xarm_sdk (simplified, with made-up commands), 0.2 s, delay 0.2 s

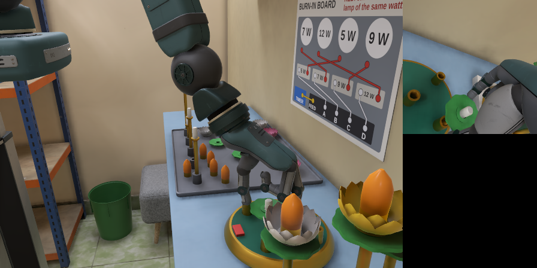R 528 -338 911, 0 0 -100, 80 -60 0, 37, tips 15 11 124, 15 83 126, 7 44 66. Base. Camera 371 -736 1193, 12 92 -36, 99 -15 -3
arm.set_servo_cartesian([527.6, -338.4, 911.1, -180.0, 0.1, 52.8])
arm.set_gripper_position(328)
arm.move_thumb(15.4, 11.2, 124.3)
arm.move_index(15.3, 82.6, 125.8)
arm.move_middle(6.7, 43.8, 66.2)
base.move(0.0, 0.0, 0.0)

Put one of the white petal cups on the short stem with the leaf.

arm.set_servo_cartesian([537.0, -269.6, 919.6, -180.0, 0.2, 59.3])
arm.set_gripper_position(434)
arm.move_thumb(15.4, 3.2, 124.3)
arm.move_index(15.3, 91.3, 125.7)
arm.move_middle(6.7, 43.6, 73.9)
